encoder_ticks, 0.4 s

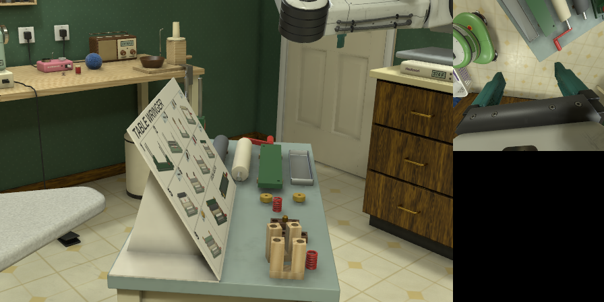R joints -53 82 67 124 -95 -114 17, 655 -14 323, 2 2 -100, 100 4 2, 94. Torso joints 450. Base. Camera 75 1377 517, 50 -80 -32, -84 -54 2
1444,2981,2809,3464,964,748,2242,94,450,0,0,2048

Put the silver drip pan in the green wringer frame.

1316,2975,2946,3496,1035,861,2250,70,450,0,0,2048
